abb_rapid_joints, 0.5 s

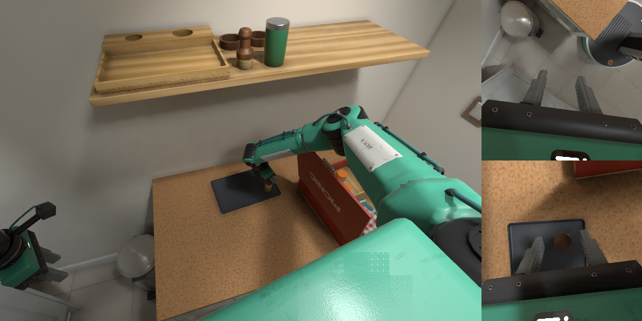R joints 70 31 -121 61 67 -64 137, 642 -406 117, 2 -47 -88, -100 -4 0, 55. L joints 54 67 -68 126 74 -82 -13, 446 289 368, 4 -11 -99, -94 -35 1, 44. Torso joints 927. Base. Head -24 48. Camera 128 -31 916, 61 -27 -75, -41 -91 0
T_ROB_R: MoveAbsJ [70.2,30.8,-120.7,60.8,67.4,-63.8,136.7], vmax, fine, tool0;
T_ROB_R: g_MoveTo 55.2;
T_ROB_L: MoveAbsJ [53.9,67.0,-67.8,126.3,74.0,-82.0,-12.9], vmax, fine, tool0;
T_ROB_L: g_MoveTo 43.7;
Set_torso [927.0];
Set_base [0.0,0.0,0.0];
Set_head [-23.9,48.1];

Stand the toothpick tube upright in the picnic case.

T_ROB_R: MoveAbsJ [65.9,26.8,-121.2,52.6,68.7,-60.1,134.8], vmax, fine, tool0;
T_ROB_L: MoveAbsJ [53.8,67.0,-67.8,126.3,73.9,-82.0,-12.9], vmax, fine, tool0;
Set_head [-23.9,48.2];
